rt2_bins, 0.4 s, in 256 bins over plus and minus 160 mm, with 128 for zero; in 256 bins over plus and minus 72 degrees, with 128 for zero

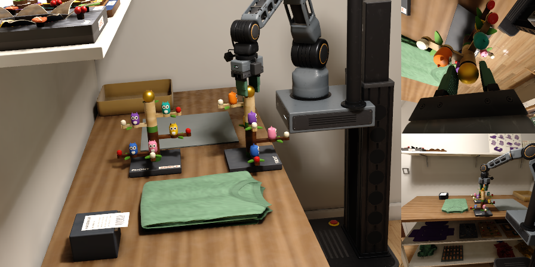R 338 370 1071, -1 0 -100, -76 -65 0, 45. Base. Camera 525 2159 1594, -1 -94 -34, -100 4 -8

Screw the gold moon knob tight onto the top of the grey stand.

0 128 128 128 128 128 216 134 128 128 128
